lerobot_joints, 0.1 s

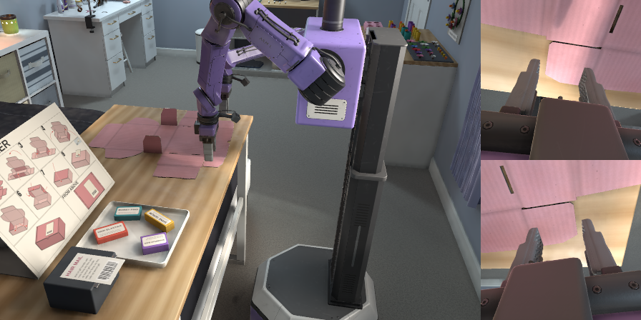R joints 48 65 116 116 -76 -99 73, 432 -255 49, 0 9 -100, 7 -99 -9, 50. L joints 132 -1 23 116 -30 -23 61, 407 88 49, 1 -9 -100, 7 -99 9, 50. Torso joints 763. Base. Camera 90 1317 750, 15 -85 -50, -98 -18 1
{"right_j1.pos": 48.0, "right_j2.pos": 65.3, "right_j3.pos": 116.4, "right_j4.pos": 115.8, "right_j5.pos": -76.2, "right_j6.pos": -99.1, "right_j7.pos": 73.4, "right_grip.pos": 53, "left_j1.pos": 132.1, "left_j2.pos": -1.1, "left_j3.pos": 23.4, "left_j4.pos": 115.9, "left_j5.pos": -30.0, "left_j6.pos": -23.3, "left_j7.pos": 60.8, "left_grip.pos": 53, "t1.pos": 763.1, "forward.pos": 0.0, "left.pos": 0.0, "turn_left.pos": 0.0}

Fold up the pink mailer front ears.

{"right_j1.pos": 46.6, "right_j2.pos": 64.6, "right_j3.pos": 115.7, "right_j4.pos": 114.7, "right_j5.pos": -78.7, "right_j6.pos": -97.1, "right_j7.pos": 72.2, "right_grip.pos": 53, "left_j1.pos": 129.6, "left_j2.pos": -2.6, "left_j3.pos": 22.6, "left_j4.pos": 114.5, "left_j5.pos": -30.8, "left_j6.pos": -21.4, "left_j7.pos": 60.7, "left_grip.pos": 53, "t1.pos": 762.9, "forward.pos": 0.0, "left.pos": 0.0, "turn_left.pos": 0.0}
